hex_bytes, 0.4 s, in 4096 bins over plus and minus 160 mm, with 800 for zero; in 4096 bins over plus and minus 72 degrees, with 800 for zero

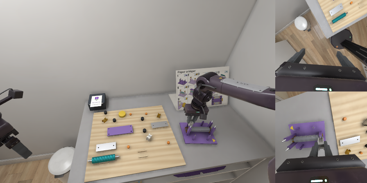R 310 612 465, 0 100 0, -100 0 3, 19. L -385 390 203, 0 100 0, 89 0 -45, 110. Base. Camera 741, 0 64 77, 100 0 0

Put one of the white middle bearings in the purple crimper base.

7FB801858800800800E28800800800800800800000800800800
